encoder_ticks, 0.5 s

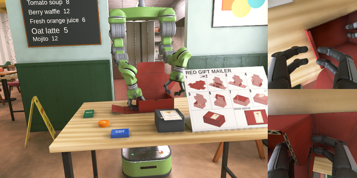R joints -8 -12 72 27 52 -118 137, 455 -89 5, -20 19 -96, -1 -98 -20, 1, tips 19 -11 129, 18 6 128, -18 11 130, -18 -7 130. L joints -1 -26 82 44 61 -129 121, 462 131 88, -6 -24 -97, -33 -91 24, 22, tips 18 19 131, 18 -19 131, -18 -18 131, -18 19 131. Torso joints 719. Base. Camera 1499 -174 368, -97 6 -22, 7 100 -4
1957,1907,2862,2351,2644,708,3611,1,19,-11,129,18,6,128,-18,11,130,-18,-7,130,2035,1755,2986,2548,2739,575,3427,22,18,19,131,18,-19,131,-18,-18,131,-18,19,131,719,0,0,2048

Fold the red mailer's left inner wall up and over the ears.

1959,1867,3025,2307,2728,582,3703,33,18,-23,130,18,23,130,-18,23,131,-18,-23,130,2021,1798,2894,2640,2762,524,2874,22,18,19,130,18,-19,131,-18,-19,131,-18,19,131,720,0,0,2048
